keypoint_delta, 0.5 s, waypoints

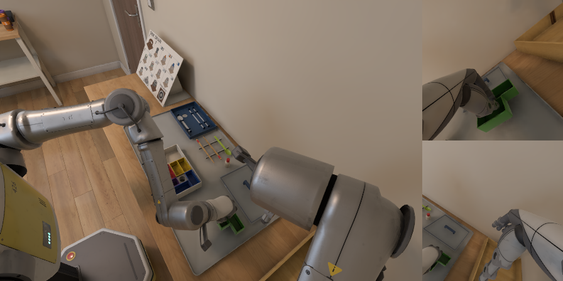R 185 414 189, 0 100 0, 84 0 54, 104, tips 9 -10 133, 25 112 135, 7 113 135, -11 113 131. L 97 744 268, 15 98 10, -84 18 -52, 0, tips 18 -46 133, 18 -58 136, 7 -47 74, -11 -43 66. Base. Camera 802, 4 76 65, 100 -6 0

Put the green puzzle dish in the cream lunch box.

R499499502500501500500501500 L410459616504500487510500466t505462478i509541473m500499494r500499495 B500500500
